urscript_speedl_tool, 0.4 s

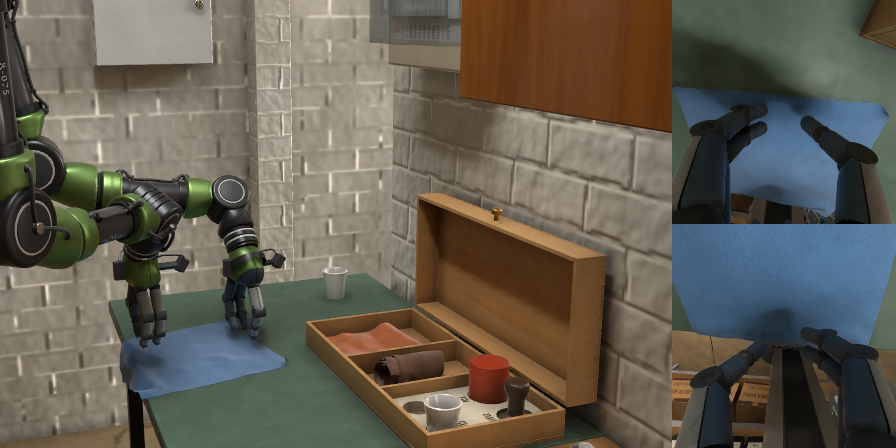R -332 527 1444, 1 100 -2, 54 -3 -84, 36, tips 0 -27 146, 12 26 147, -12 26 147. L -167 551 1546, -1 100 2, 54 2 -84, 36, tips 0 27 146, 12 -26 147, -12 -26 146. Base. Camera 586, 0 23 97, 100 0 0

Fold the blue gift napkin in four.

speedl(in_tool([0.000, 0.000, 0.000, 0.00, 0.00, 0.00]), a=5) # right
rq_move(181) # right
set_thumb([0.000, 0.000, 0.000]) # right
set_index([0.000, 0.000, 0.000]) # right
set_middle([0.000, 0.000, 0.000]) # right
speedl(in_tool([0.001, 0.000, 0.033, 0.00, 0.00, 0.00]), a=5) # left
rq_move(183) # left
set_thumb([0.000, 0.000, 0.000]) # left
set_index([0.000, 0.000, 0.000]) # left
set_middle([0.000, 0.000, 0.000]) # left
set_base([0.000, 0.000, 0.000])
